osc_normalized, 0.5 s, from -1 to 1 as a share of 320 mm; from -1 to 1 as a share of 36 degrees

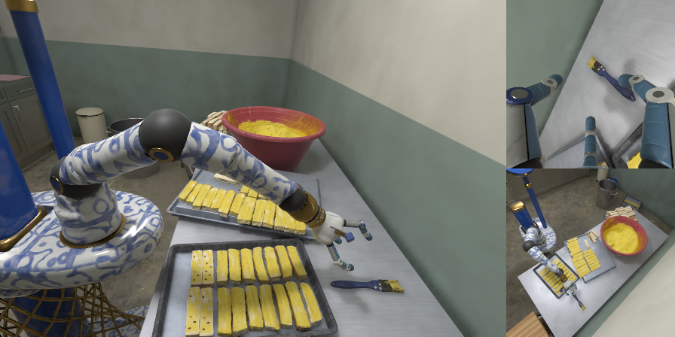R 786 -58 982, 77 -2 -63, -63 1 -77, 93, tips 0 -55 147, 47 27 147, -47 27 147. Base. Camera 451 -558 1489, 7 88 -47, 100 -4 7

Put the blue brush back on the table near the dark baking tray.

[-0.086, 0.007, 0.065, 0.000, 0.000, 0.000, -0.32, 0.000, 0.000, 0.000, 0.000, 0.000, 0.000, 0.000, 0.000, 0.000, 0.000, 0.000, 0.000]
